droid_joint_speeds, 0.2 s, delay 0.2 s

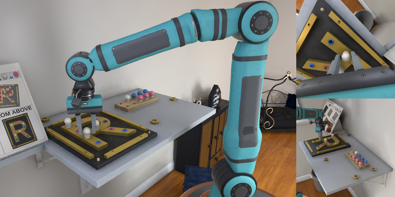R joints -37 -3 112 0 71 82, 503 330 55, 0 0 -100, 71 71 0, 34. Camera -68 849 437, 50 -80 -33, -85 -53 1

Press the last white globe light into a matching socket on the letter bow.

[0.10, -0.07, -0.11, 0.00, 0.18, -0.10, 0.69]
